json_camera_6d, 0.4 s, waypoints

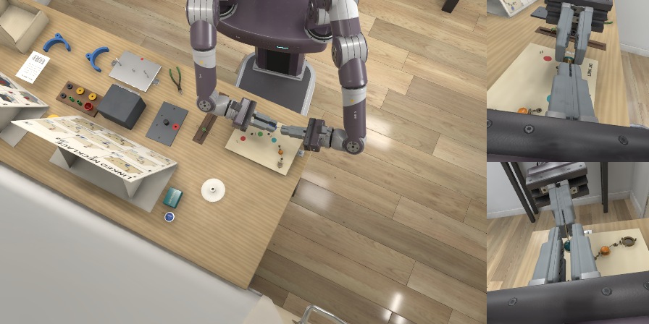R 93 -117 1301, 93 37 7, -34 91 -24, 13. L 135 -103 1305, -93 -18 33, 28 -91 29, 1. Base. Camera 2109, -5 -30 -95
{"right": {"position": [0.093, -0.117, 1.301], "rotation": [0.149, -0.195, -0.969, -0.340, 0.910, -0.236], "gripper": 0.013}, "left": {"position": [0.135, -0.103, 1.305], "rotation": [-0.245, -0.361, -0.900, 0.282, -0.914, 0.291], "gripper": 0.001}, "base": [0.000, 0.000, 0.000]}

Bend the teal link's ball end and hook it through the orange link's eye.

{"right": {"position": [0.093, -0.117, 1.305], "rotation": [0.051, -0.227, -0.973, -0.338, 0.913, -0.231], "gripper": 0.000}, "left": {"position": [0.135, -0.103, 1.307], "rotation": [-0.140, -0.338, -0.931, 0.280, -0.915, 0.290], "gripper": 0.018}, "base": [0.000, 0.000, 0.000]}
